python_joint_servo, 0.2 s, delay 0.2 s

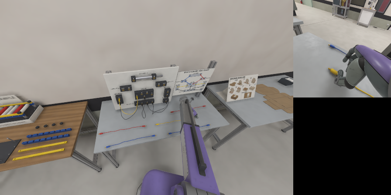R joints 2 74 277 -40 -94 158, 743 -176 55, 25 -38 -89, -83 -55 0, 12, tips 17 26 104, 17 69 105, 6 36 87, -9 32 78, -18 32 71. Torso joints 696. Base. Camera 37 188 920, 70 15 -70, 21 -98 0
arm.servo_j([0.038, 1.290, 0.277, -0.706, -1.640, 2.755])
arm.gripper.move(0.012)
arm.move_thumb(0.017, 0.026, 0.104)
arm.move_index(0.017, 0.069, 0.105)
arm.move_middle(0.006, 0.036, 0.087)
arm.move_ring(-0.009, 0.032, 0.078)
arm.move_little(-0.018, 0.032, 0.071)
torso.move(0.696)
base.move(0.000, 0.000, 0.000)

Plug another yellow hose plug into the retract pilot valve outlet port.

arm.servo_j([0.039, 1.253, 0.287, -0.708, -1.606, 2.772])
arm.gripper.move(0.011)
arm.move_index(0.017, 0.070, 0.105)
arm.move_middle(0.006, 0.036, 0.086)
